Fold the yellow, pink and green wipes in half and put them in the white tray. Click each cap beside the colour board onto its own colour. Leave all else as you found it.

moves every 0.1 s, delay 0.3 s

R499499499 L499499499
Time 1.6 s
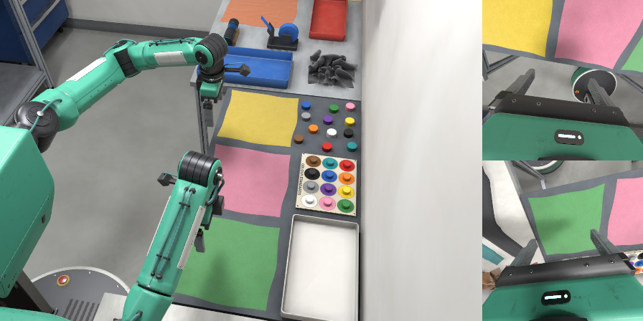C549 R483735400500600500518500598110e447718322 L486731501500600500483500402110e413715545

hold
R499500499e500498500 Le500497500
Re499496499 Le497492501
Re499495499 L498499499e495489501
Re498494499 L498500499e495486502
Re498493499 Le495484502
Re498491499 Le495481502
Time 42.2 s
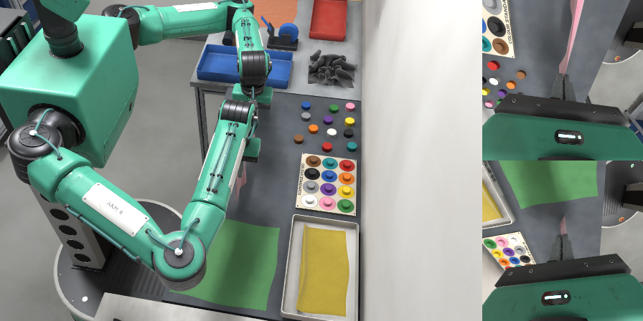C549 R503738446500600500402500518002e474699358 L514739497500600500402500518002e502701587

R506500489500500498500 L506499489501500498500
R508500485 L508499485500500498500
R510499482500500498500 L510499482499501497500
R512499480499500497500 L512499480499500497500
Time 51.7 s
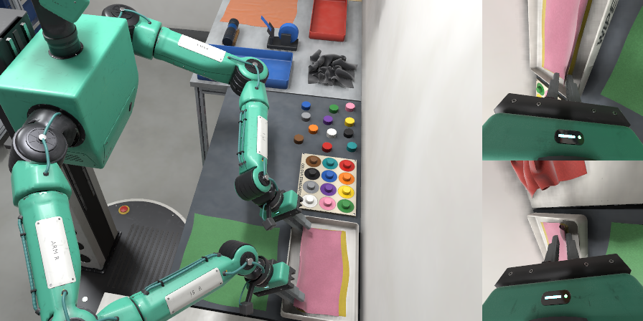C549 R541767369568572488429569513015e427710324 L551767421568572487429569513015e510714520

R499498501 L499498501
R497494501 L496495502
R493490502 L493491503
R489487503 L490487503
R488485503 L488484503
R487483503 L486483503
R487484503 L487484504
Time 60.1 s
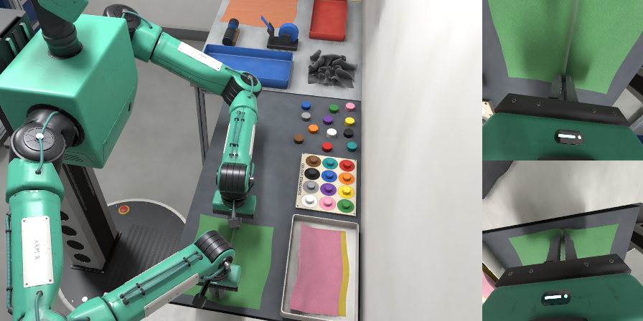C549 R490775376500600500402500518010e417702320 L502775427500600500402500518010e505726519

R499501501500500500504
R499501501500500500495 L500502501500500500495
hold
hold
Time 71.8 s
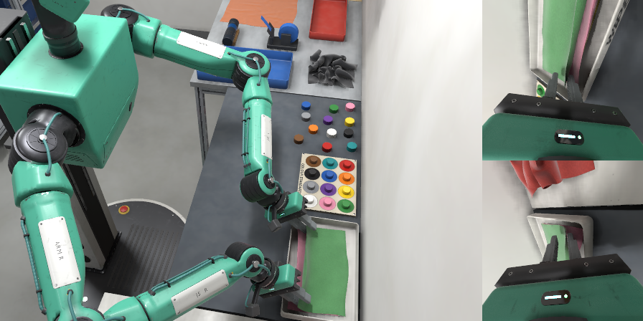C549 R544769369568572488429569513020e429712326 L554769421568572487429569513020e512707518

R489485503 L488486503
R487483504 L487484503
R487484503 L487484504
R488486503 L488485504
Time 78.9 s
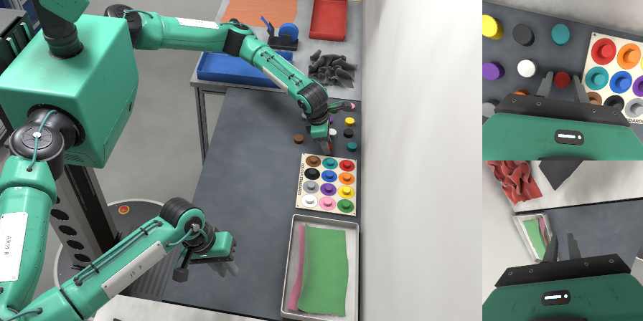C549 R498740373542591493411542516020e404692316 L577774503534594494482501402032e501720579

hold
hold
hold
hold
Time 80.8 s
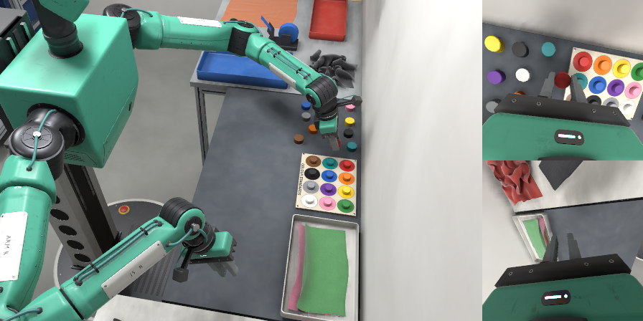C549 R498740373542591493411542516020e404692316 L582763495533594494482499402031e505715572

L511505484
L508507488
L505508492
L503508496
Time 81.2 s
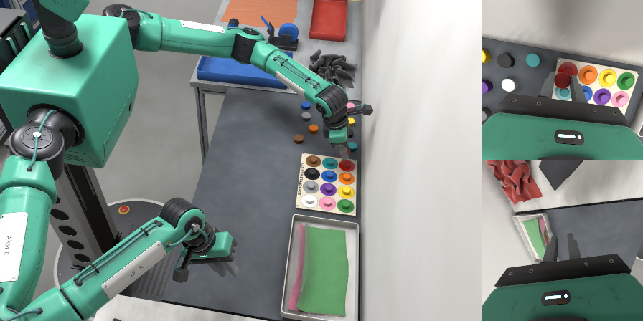C549 R498740373542591493411542516020e404692316 L589764486533594495482501402031e509714559

L501507498
L500504500
L499501501
hold
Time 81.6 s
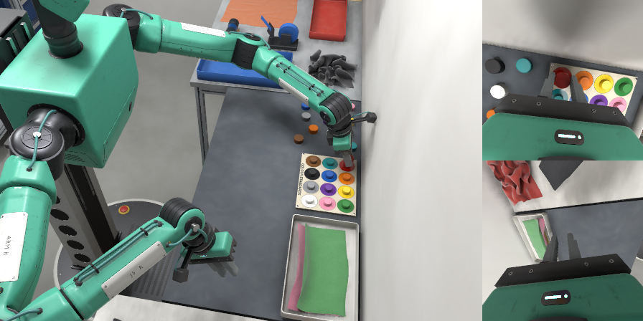C549 R498740373542591493411542516020e404692316 L590768483534594495482501402031e510716555

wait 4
L499499502
hold
hold
hold
L499500502
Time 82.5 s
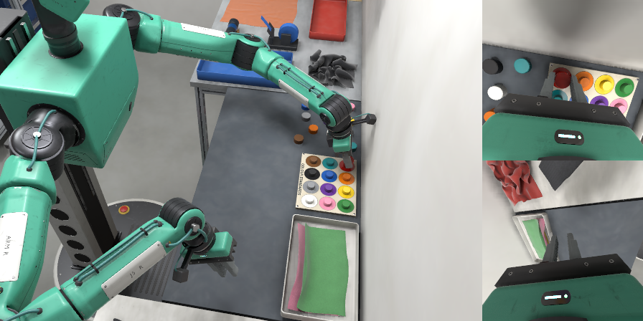C549 R498740373542591493411542516020e404692316 L590768483534594495482501402031e510716555

L499501502
L499502502
L499502501
L499503501
L499503501
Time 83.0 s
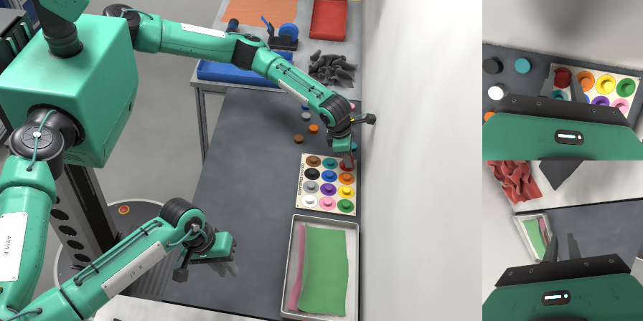C549 R498740373542591493411542516020e404692316 L590769483534594494482501402031e509716555

L499503501
L499503501
L499504501
L499503501
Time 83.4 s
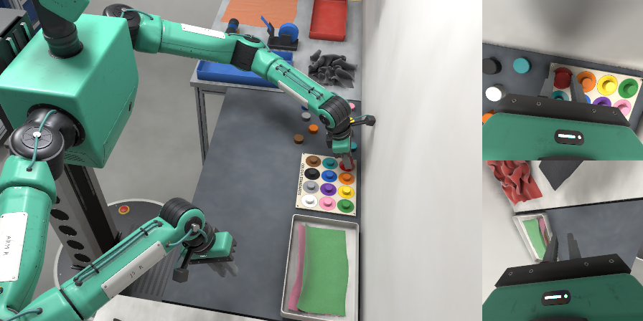C549 R498740373542591493411542516020e404692316 L590771483534594494482501402031e509717555

hold
hold
hold
L500502502
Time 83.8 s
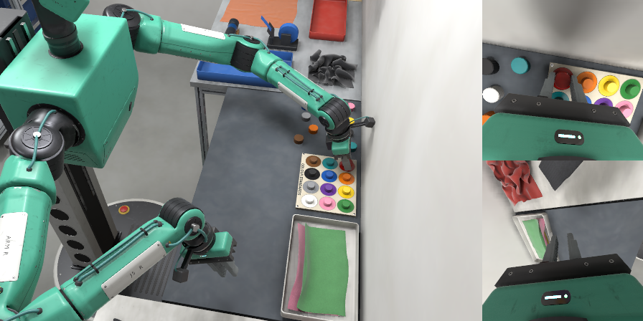C549 R498740373542591493411542516020e404692316 L590772483534594494482501402031e509718555

hold
L499503501
L499504501
L499505501
hold
L499505502
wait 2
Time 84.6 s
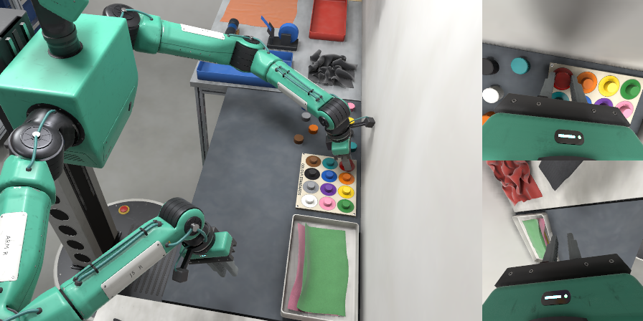C549 R498740373542591493411542516020e404692316 L590772483534594494482500402031e509718555

L499503502
L499501502
L499499502
L499498502
L499497502500500500500
hold
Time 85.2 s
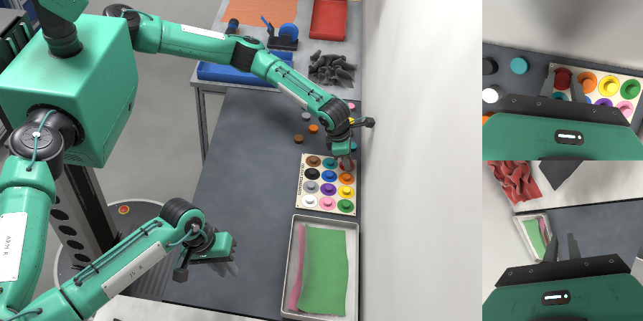C549 R498740373542591493411542516020e404692316 L590772483534594494482500402031e509718555

hold
hold
hold
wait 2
L499497502501500500510
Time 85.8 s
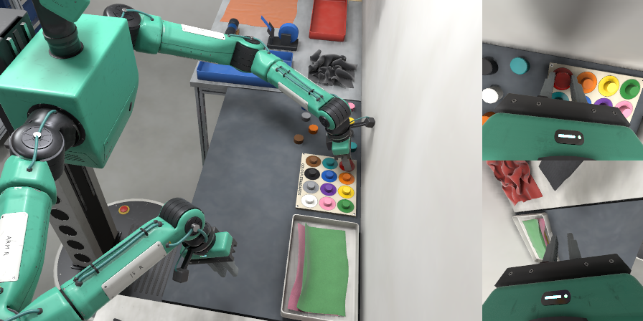C549 R498740373542591493411542516020e404692316 L590772483533594494482500402031e509718555

hold
hold
hold
L500498500
L500497501
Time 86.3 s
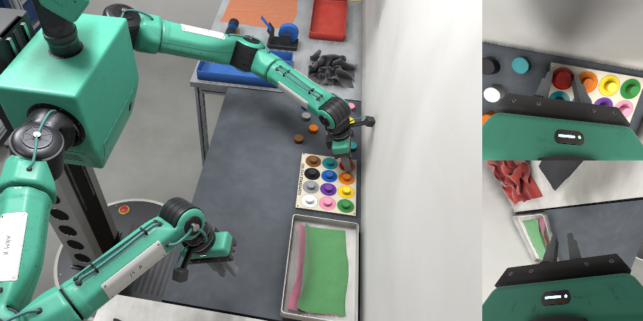C549 R498740373542591493411542516020e404692316 L590772484533594494482500402041e509718555

L499494501
L499491501e502493501
L499490501
L499490502
L497491504
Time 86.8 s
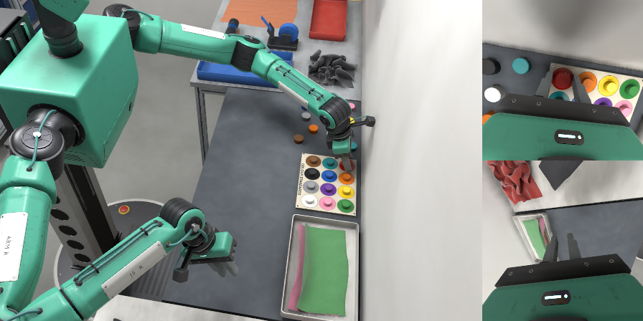C549 R498740373542591493411542516020e404692316 L590770483533594494482500402041e510716555

L495490508
L493490512
L491490517
L488491522499500500503
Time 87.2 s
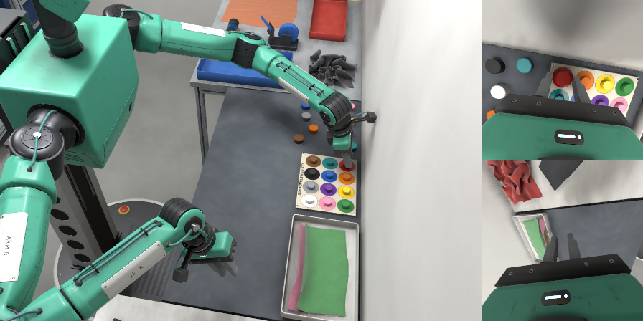C549 R498740373542591493411542516020e404692316 L590767484533594494482500402041e510715556

L485492527
L482494532500500500500
L480496535
L479499537
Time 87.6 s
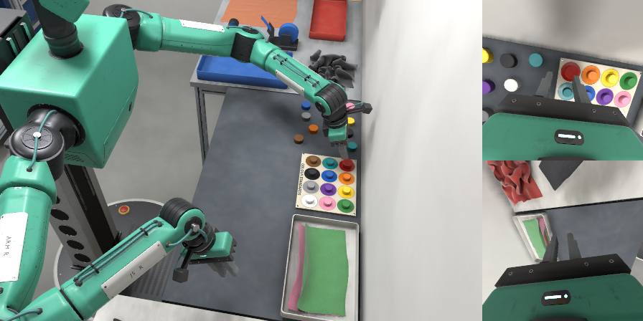C549 R498740373542591493411542516020e404692316 L586763492534594494482500402044e507714568

L479501537
L480504536e482498533
L481506534
L483508529
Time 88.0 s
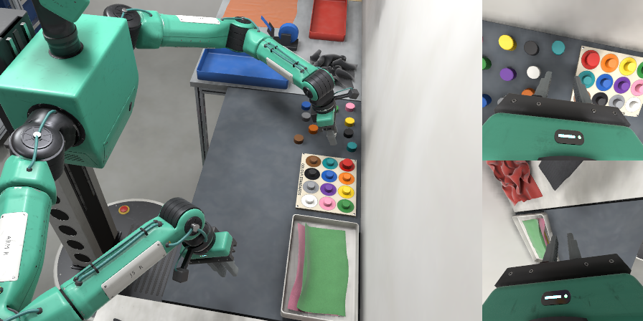C549 R498740373542591493411542516020e404692316 L578762506534594494482500402044e500714583

L486509524
L490509518
L492511513
L495510509
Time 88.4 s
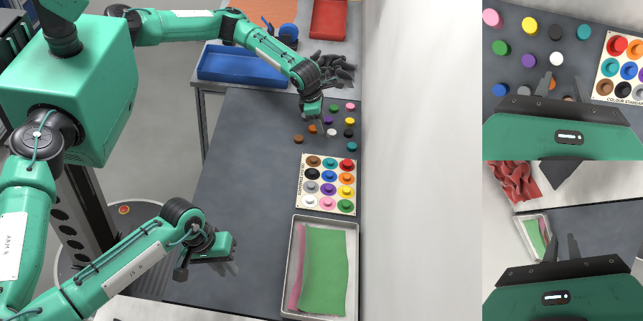C549 R498740373542591493411542516020e404692316 L571764519534594494482500402044e493714595

L497509505
L498509502
L499510501
L499509500
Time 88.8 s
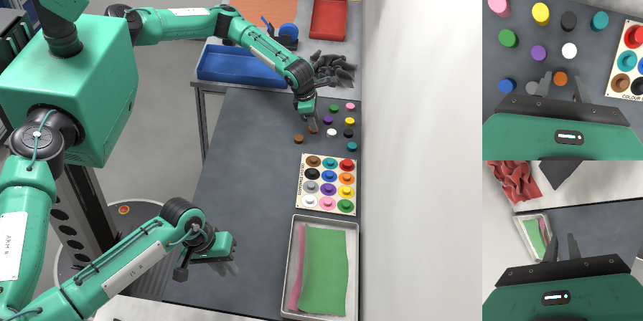C549 R498740373542591493411542516020e404692316 L568768524534594494482500402044e490715598

L499507500
L499505500
hold
hold
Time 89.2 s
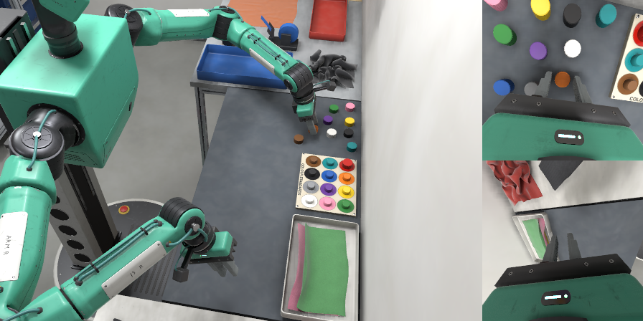C549 R498740373542591493411542516020e404692316 L568773525534594494482500402044e489716598

L500499501500500500493
hold
L499499500500500500493
L499499500
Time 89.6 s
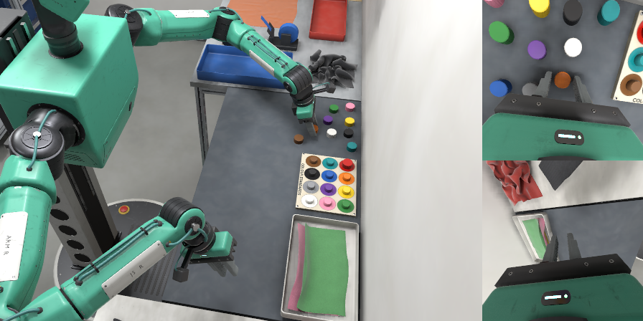C549 R498740373542591493411542516020e404692316 L568774525534594494482500402044e489717598

L499499500500500500493
hold
hold
L499499501499500500504
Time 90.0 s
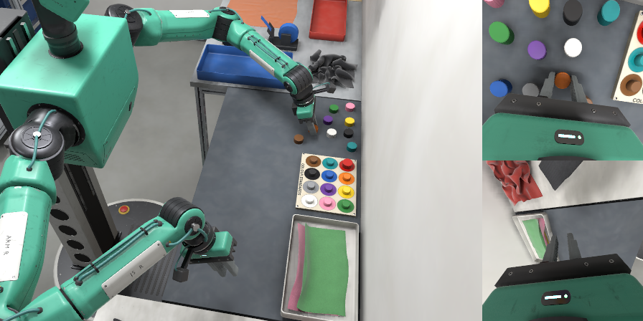C549 R498740373542591493411542516020e404692316 L568774525534594494482501402031e489717598

hold
hold
hold
hold
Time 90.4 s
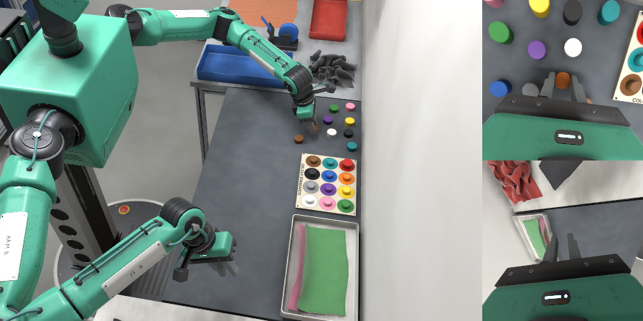C549 R498740373542591493411542516020e404692316 L568774525533594494482500402031e489717598

hold
hold
hold
L499499499
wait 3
L499498500
L499496500
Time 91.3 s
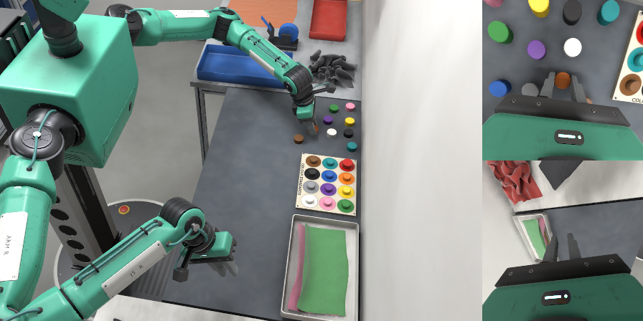C549 R498740373542591493411542516020e404692316 L568774524533594494482500402031e489717598

L500493501
L500491501
L499491500
L499491498
L501489496
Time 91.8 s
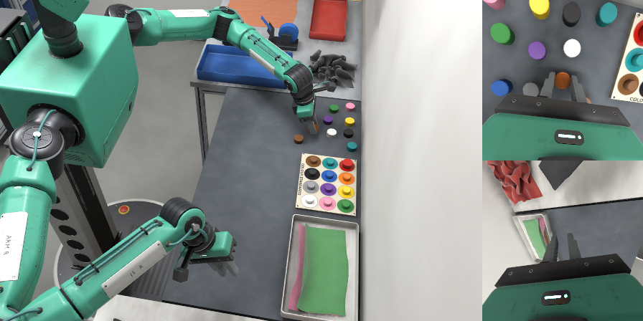C549 R498740373542591493411542516020e404692316 L568772525534594494482500402031e489716598

L502488492
L504487486e511495489
L506487481
L509488475
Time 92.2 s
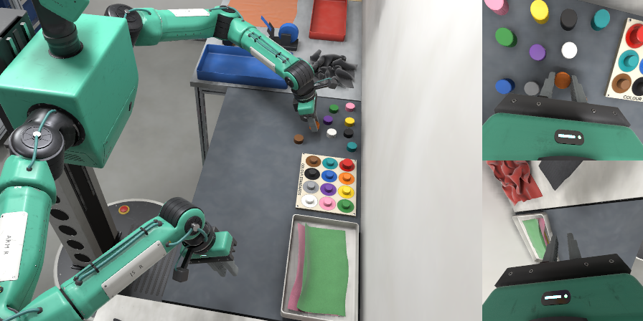C549 R498740373542591493411542516020e404692316 L569769523533594494482500402031e490716598

L511489470
L513491464501500499500
L514492460
L515495457
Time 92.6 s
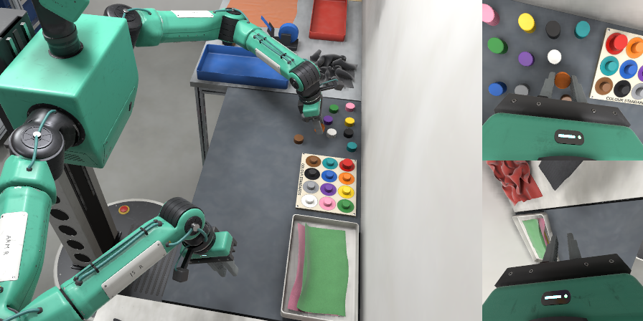C549 R498740373542591493411542516020e404692316 L573763512533594494482500402031e497714589

L516496457
L515499456e518497456
L515501459
L514502463
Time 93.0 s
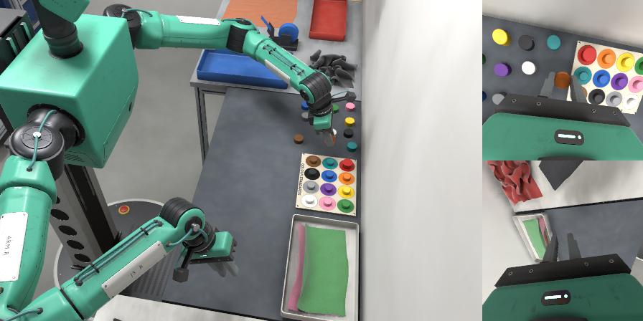C549 R498740373542591493411542516020e404692316 L579762495533594494482500402031e505715572

L512505467
L509506473
L507507479
L505507485
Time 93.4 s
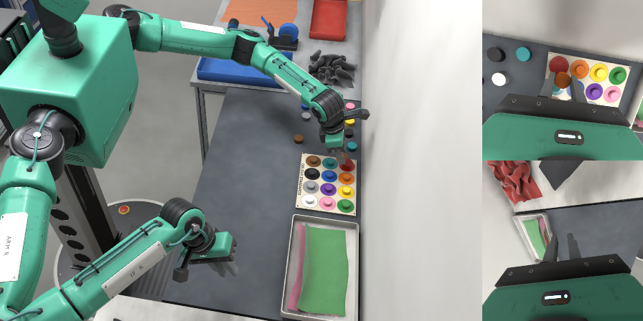C549 R498740373542591493411542516020e404692316 L585763478533594494482500402031e510714555

L503508490
L501507495
L500506498
hold
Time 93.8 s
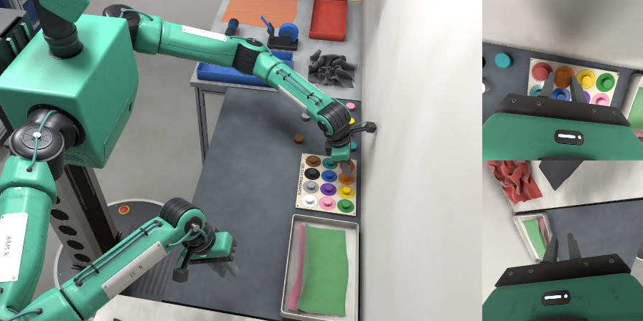C549 R498740373542591493411542516020e404692316 L588766471534594494482500402031e511715548

hold
hold
hold
hold
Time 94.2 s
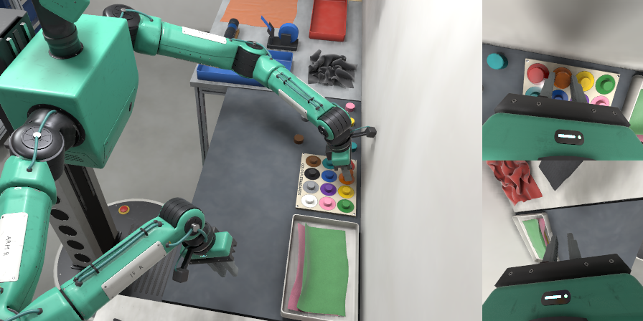C549 R498740373542591493411542516020e404692316 L588769470534594494482500402031e511716545

hold
hold
hold
L500499502
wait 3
L499500501
hold
L499501501
L499502501
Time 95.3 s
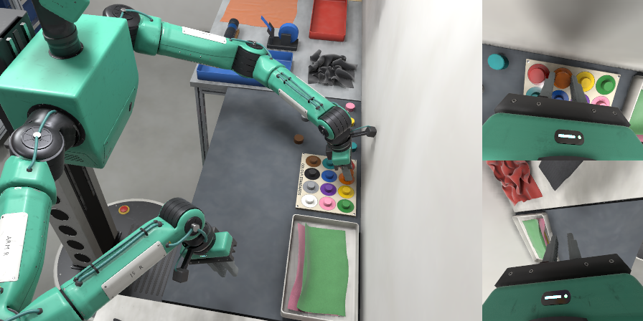C549 R498740373542591493411542516020e404692316 L588769470534594494482500402031e511716546

L499503501
L499504501
L499504501
L499504501
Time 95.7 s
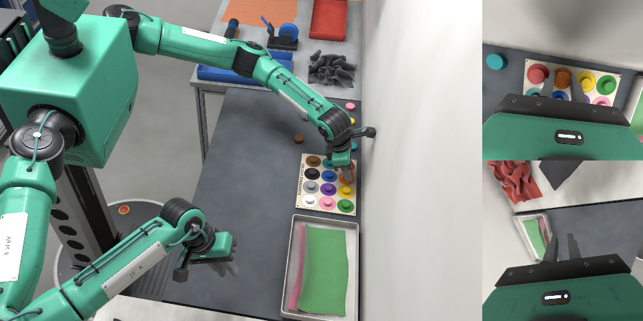C549 R498740373542591493411542516020e404692316 L588770470534594494482500402031e511716545

L499504501
L499504501
L499503501
L499504501
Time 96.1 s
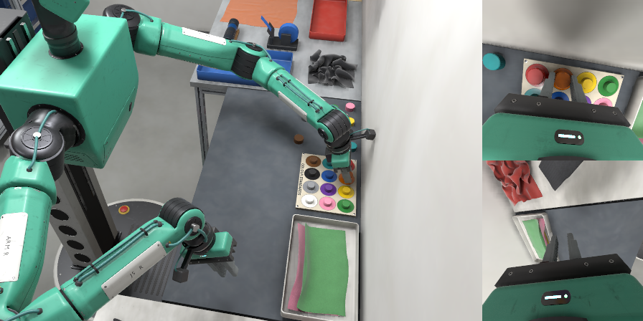C549 R498740373542591493411542516020e404692316 L588772470534594494482500402031e511717545

L499505501
L499506501
hold
hold
hold
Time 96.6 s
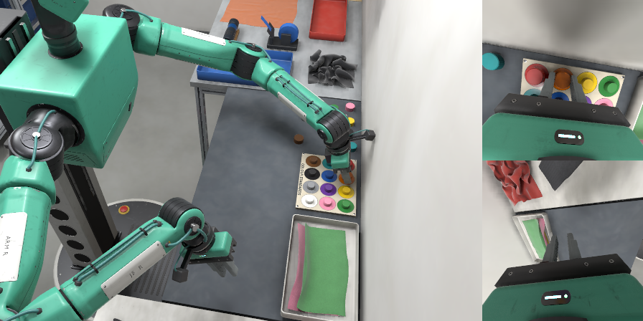C549 R498740373542591493411542516020e405692316 L588772470534594494482500402031e510718545

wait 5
L500503502
L500501502
L499499502
L499498501
L499497501
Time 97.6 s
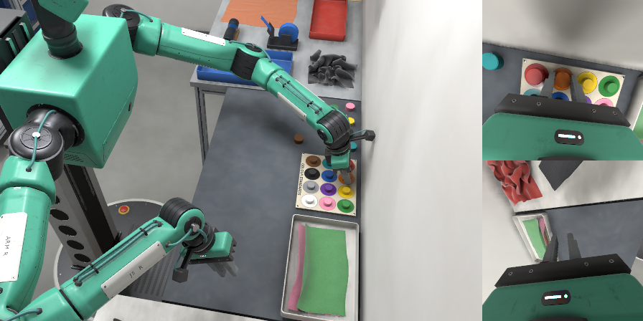C549 R498740373542591493411542516020e405692316 L588772470534594494482500402031e510718545

hold
hold
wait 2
L499497501499500500510
hold
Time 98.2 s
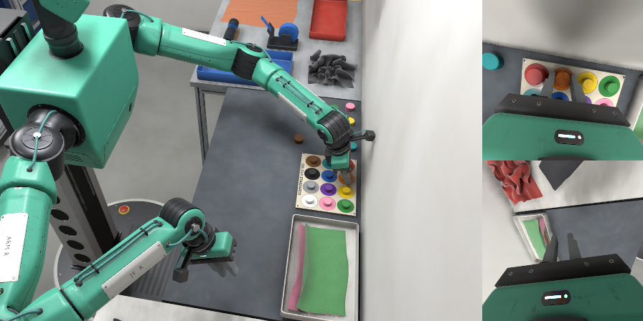C549 R498740373542591493411542516020e404692316 L588772470534594495482501402031e510718545

hold
L499499502
hold
L499498501
L499495501
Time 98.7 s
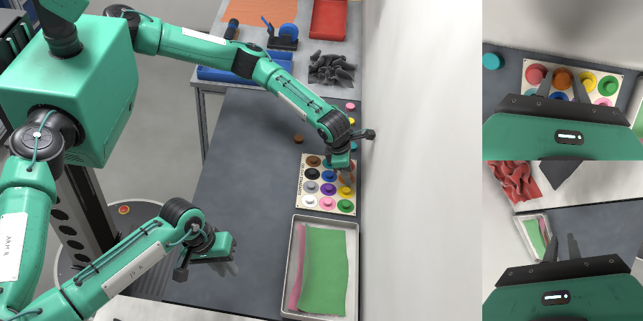C549 R498740373542591493411542516020e404692316 L588772470534594494482500402041e510718545

L499491501
L499490502
L499491502
L500492504e502493501
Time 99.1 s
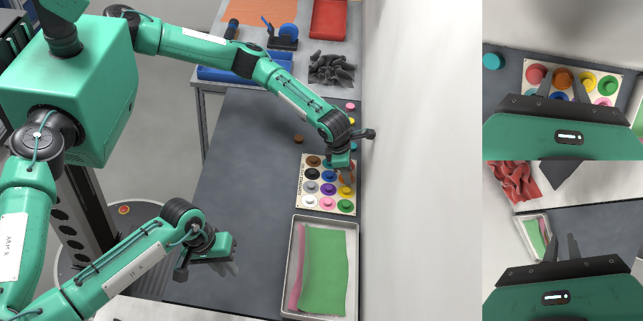C549 R498740373542591493411542516020e404692316 L588770470534594494482500402041e511717545

L501491506
L501490511
L501491516
L503491522
